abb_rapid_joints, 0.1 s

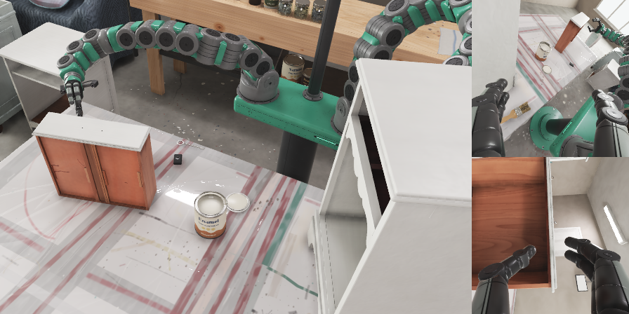R joints 32 24 19 8 70 37 -111, 685 -591 299, 66 75 0, 0 0 100, 45, tips 0 -32 145, 12 30 147, -12 30 147. L joints 44 -3 25 28 3 27 26, 360 300 425, 41 -67 -62, -61 -71 36, 126, tips 0 75 145, 12 -74 147, -12 -74 147. Camera 1420 361 1192, -64 -31 -71, -48 88 5
T_ROB_R: MoveAbsJ [32.1,23.9,19.1,8.5,69.9,37.4,-110.7], vmax, fine, tool0;
T_ROB_R: g_MoveTo 44.5;
T_ROB_R: Set_thumb [0.0,-31.5,145.3];
T_ROB_R: Set_index [11.5,30.1,146.6];
T_ROB_R: Set_middle [-11.5,30.1,146.6];
T_ROB_L: MoveAbsJ [44.3,-3.2,24.7,28.4,3.3,27.4,25.7], vmax, fine, tool0;
T_ROB_L: g_MoveTo 126.1;
T_ROB_L: Set_thumb [0.0,75.2,145.4];
T_ROB_L: Set_index [11.5,-74.1,146.5];
T_ROB_L: Set_middle [-11.5,-74.1,146.5];

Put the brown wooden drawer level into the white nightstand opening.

T_ROB_R: MoveAbsJ [32.0,24.1,18.9,8.3,70.4,37.4,-110.3], vmax, fine, tool0;
T_ROB_R: g_MoveTo 42.4;
T_ROB_R: Set_thumb [0.0,-29.5,145.3];
T_ROB_R: Set_index [11.5,28.1,146.6];
T_ROB_R: Set_middle [-11.5,28.1,146.6];
